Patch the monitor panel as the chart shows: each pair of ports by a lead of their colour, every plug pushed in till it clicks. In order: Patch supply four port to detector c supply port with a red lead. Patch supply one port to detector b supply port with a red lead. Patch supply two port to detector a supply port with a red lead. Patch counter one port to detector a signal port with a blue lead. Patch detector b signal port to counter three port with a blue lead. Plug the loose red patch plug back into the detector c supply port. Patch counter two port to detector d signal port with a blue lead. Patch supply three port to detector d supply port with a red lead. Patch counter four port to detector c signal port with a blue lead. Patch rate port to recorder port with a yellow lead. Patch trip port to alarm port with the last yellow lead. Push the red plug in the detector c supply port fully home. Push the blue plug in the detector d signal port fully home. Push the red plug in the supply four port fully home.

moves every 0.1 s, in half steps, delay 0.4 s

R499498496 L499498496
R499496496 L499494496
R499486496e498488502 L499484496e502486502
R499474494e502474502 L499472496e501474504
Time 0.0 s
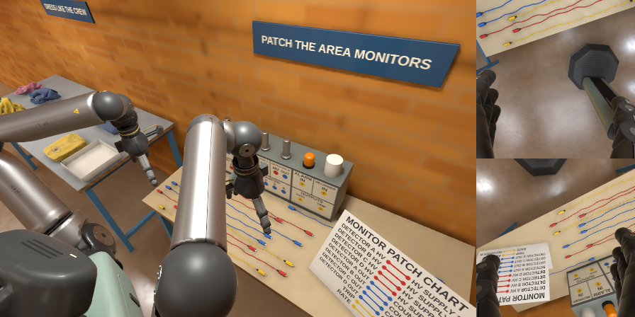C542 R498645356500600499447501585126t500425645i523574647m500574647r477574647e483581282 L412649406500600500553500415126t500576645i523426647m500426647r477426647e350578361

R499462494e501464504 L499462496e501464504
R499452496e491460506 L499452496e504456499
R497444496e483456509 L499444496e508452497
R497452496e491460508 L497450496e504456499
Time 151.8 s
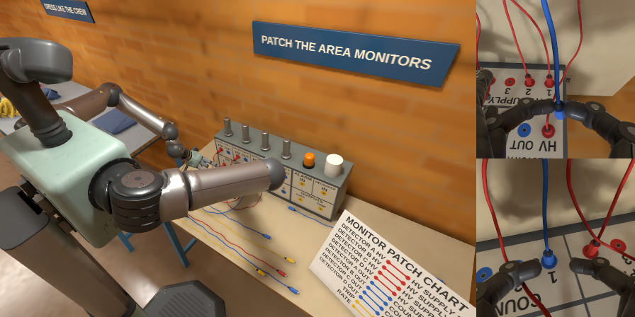C542 R494746469520580557417482553028t500476629i523601631m500522630r477602630e511637379 L439727488534583544422498563008t500518630i523424646m500492632r477423646e359624491

R526424441495544497500e507486491 L535494494503504508500
R539448422495548495500e503496493 L531502501503504506500
R547476411493548495500e501502496 L526508508
R555498405493548495500e501506496 L520510513500502502500
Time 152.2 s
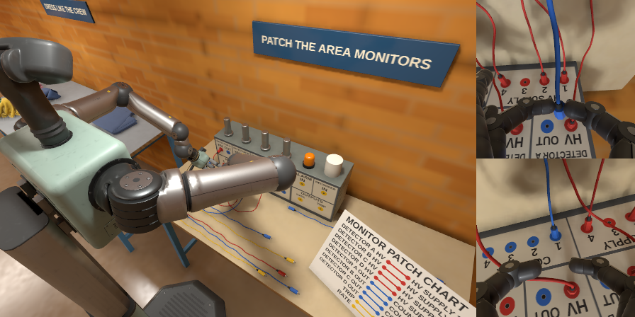C542 R493728460528581552426484565027t500476629i523602630m500521630r477603629e516629372 L447724483530584545426490567008t500518630i523424646m500492632r477423646e371623488

R554516401493548497500e501510492 L515510516
R552526402491546497500e500498502 L513510514
R545536411491542497500e496480523 L510510512
R540540426493538497500e494488523 L504510511
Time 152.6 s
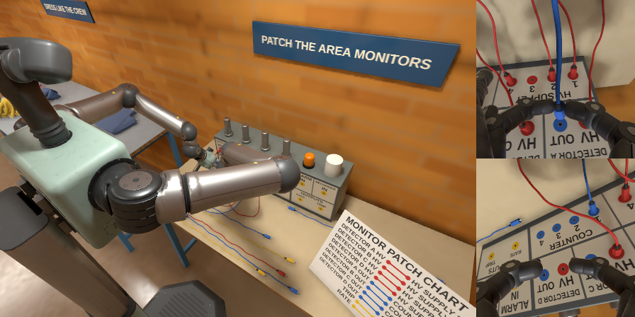C542 R502719443545581537451488586026t500477629i523602630m500521630r477603629e518627369 L454725484528585545428487568008t500518630i523424646m500492632r477423646e379623485

R529536446496530499500e494504511 L504506510
R514528465496520501500e495512505 L503504506
R505516481
R501504494
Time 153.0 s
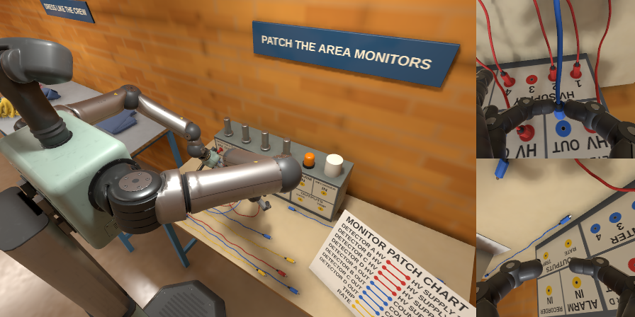C542 R514725423555582517480493598026t500477629i523602630m500521630r477603629e519626368 L457728487527585545429486569008t500518630i523424646m500492632r477423646e381624484

L498498498
hold
hold
hold
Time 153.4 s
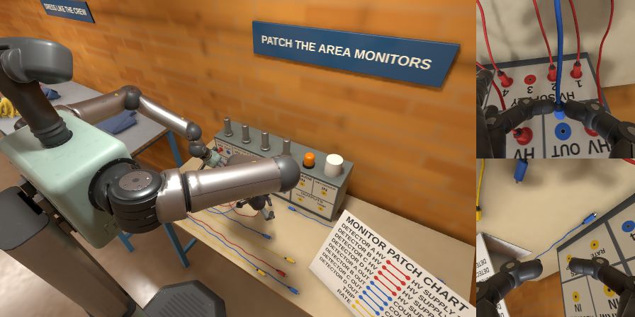C542 R517731417556582509492495600026t500477629i523602630m500521630r477603629e518627369 L458729489527585545429486569008t500518630i523424646m500492632r477423646e381625483

hold
R496496499 L496498499
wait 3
L506490509
L514482520
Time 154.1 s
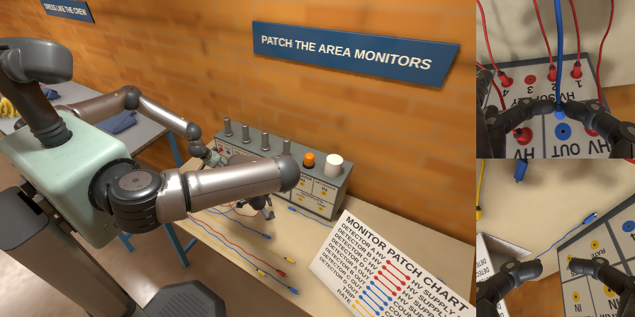C542 R517730417556582509492495600026t500477629i523602630m500521630r477603629e518627369 L458729489528585545429486569008t500518630i523424646m500492632r477423646e381625484

L516482524500498500500
L516486524
L514490520
L511494516500500498500
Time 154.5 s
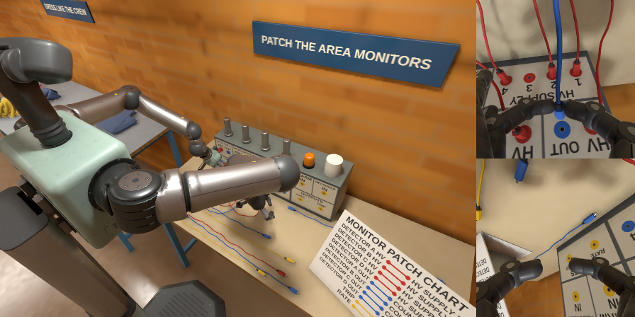C542 R517730417556582509492495600026t500477629i523602630m500521630r477603629e518627369 L459728490528585545429486569008t500518630i523424646m500492632r477423646e381625484

L506498513
L504498511
L506498509
L506498509
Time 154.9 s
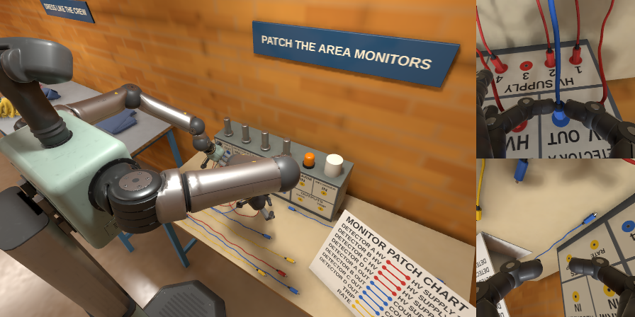C542 R517730417556582509492495600026t500477629i523602630m500521630r477603629e518627369 L463725495527585546428486568008t500518630i523424646m500492632r477423646e382623483

Lt500486492i500499500m500520485r500499499
Lt500485491m500523483
Lt500483489m500526480
Lt500481488m500528477r500499500
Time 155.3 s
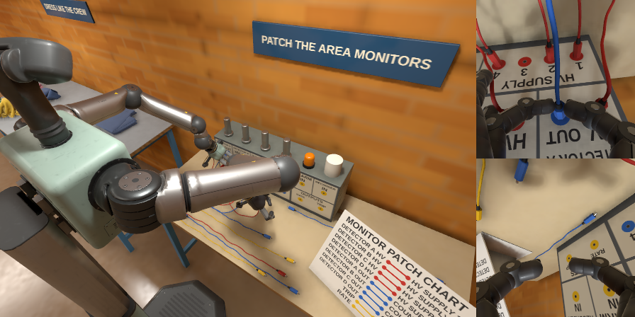C542 R517730417556582509492495600026t500477629i523602630m500521630r477603629e518627369 L464726497527585545428487568008t500518630i523423646m500492632r477423646e383623483

L503496506t500479486m500531473
L503496508
L506496511
L509498515
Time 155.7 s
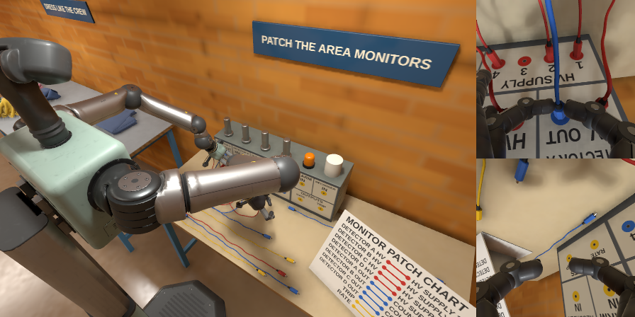C542 R517730417556582509492495600026t500477629i523602630m500521630r477603629e518627369 L464726497527585545428487568008t500517630i523422645m500492633r477423645e383624483

L511498516
L511498514
L508496513
L511494514
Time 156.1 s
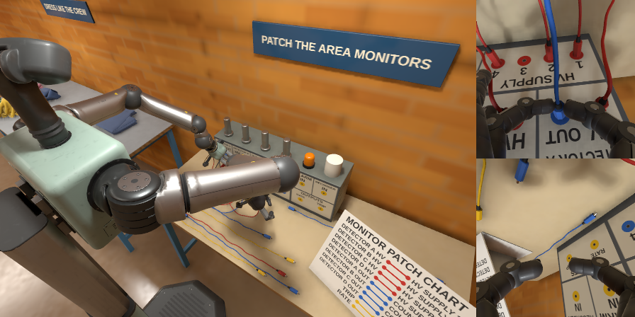C542 R517730416556582509492495600026t500477629i523602630m500521630r477603629e518627369 L465726498527585545428487568008t500517630i523422645m500492633r477422645e383624483

R500500502
hold
hold
R498502498500502500500 L505496507m500531473e504494499
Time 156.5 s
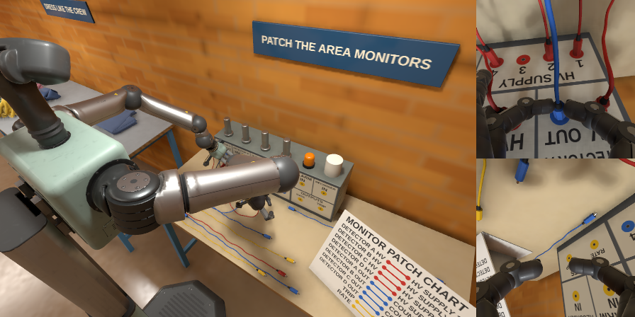C542 R517730416557582509492495600026t500477629i523602630m500521630r477603629e518627370 L465726499527585545428487569008t500517630i523422645m500492633r477422645e383624482

R495506497500504500500 L500496502t500485490i500494497m500522481r500494497e504494499
R493508495500504500500 L498496498t500496496i500483490m500504493r500484491
R491508493502504500500e493498516 L495494493t500505500i500483490m500489498r500484490
R488510490502504500500e490494522 L489480484t500507500i500486491m500486498r500487491
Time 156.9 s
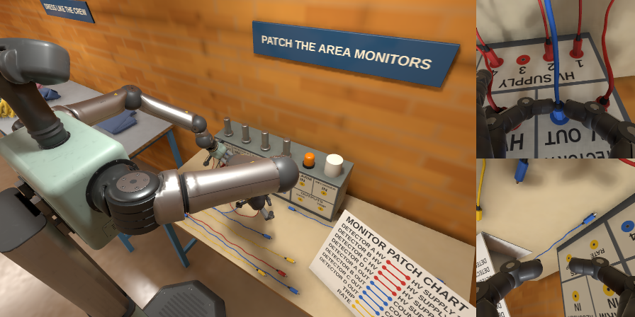C542 R517730417557582509492495600026t500477629i523602630m500521630r477603629e518627370 L465726499527585545428487569008t500517630i523422645m500492633r477422645e384624482

R486510490502506500500e488500522 L479464473t500507501i500488491m500486500r500488491
R483514487502508500500 L468452465500498500500t500504500m500493500r500492494
R483516487500508500500 L457448461500494500500m500498500r500494496
R481520487500508500500 L437462466498482498500m500501500
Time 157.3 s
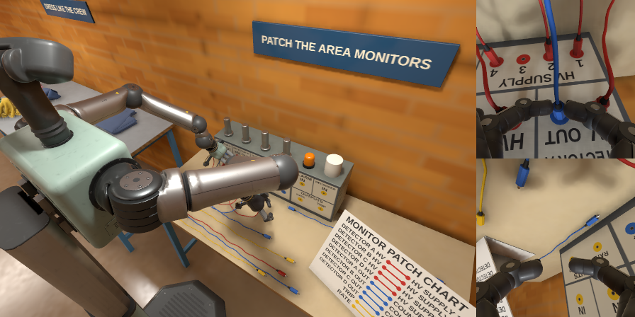C542 R516733416557582508495494600026t500477629i523602630m500521630r477603629e517627371 L465725498528585545428487568013t500518629i523407637m500488630r477408637e383623483

R481524487502510500500 L416484474497468496500r500499499
R481526487502512500500 L398510487499456494500t500499500e471516511
R482526489502512500500 L394528496499450492500t500499500r500498498e479512508
R484526491502510500500 L392536500498448490500e490496504
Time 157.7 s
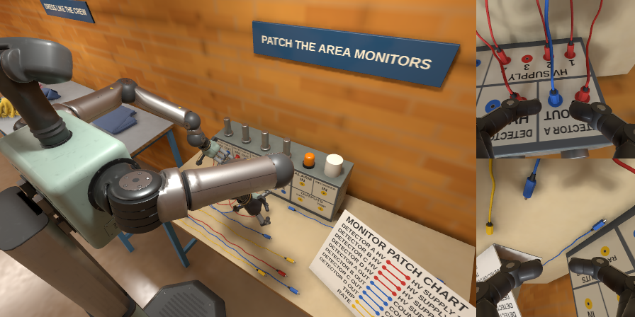C542 R513736413557582505501494600026t500477629i523602630m500521630r477603629e515629375 L457715491527585546426488566028t500523629i523398630m500478630r477398629e379618486

R486526490500510500500 L389538503501446492500e498492502
R490524492500510500500 L393536502503448491500e504494499
R493526493502510500500 L392538500503448491500e496506501
R493524497502510500500 L396540500503448491500e498510500
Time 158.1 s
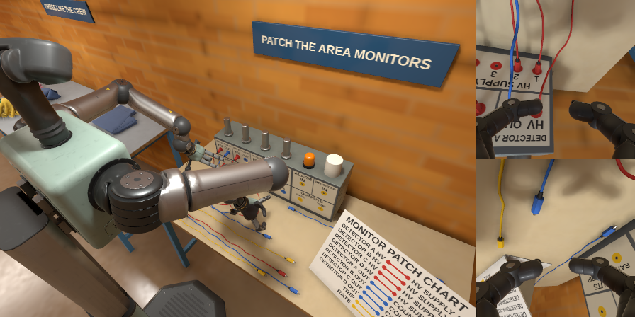C542 R509742411558582501509492599026t500477629i523602630m500521630r477603629e512634377 L436718489516584551408494539027t500523629i523398629m500479630r477400631e373620488

R494522499500510500500 L401544501503448491500e493524497
R498520500500508500500 L415550501503452493500e489536498
R500520502500508500500 L431554502503456495500
R500518500500508500500 L447558501505462495500
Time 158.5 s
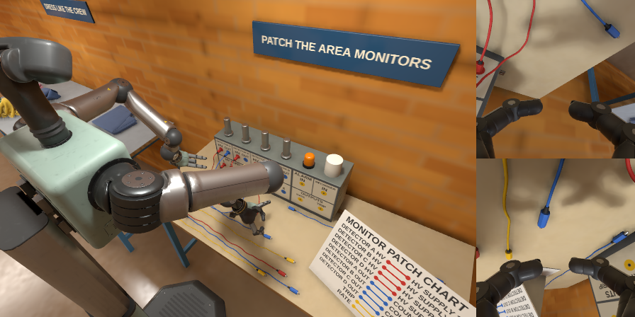C542 R508748409558582497517491598026t500477629i523602630m500521630r477603629e509639379 L412727490501583555400500501026t500523629i523398629m500479630r477399631e372619488

R500516502500506500500 L464560502503466495500
R500512502500504500500 L479566506502468498500
R500510500502504500500 L489570508502470498500
R500508500502504500500 L497560507502476498500
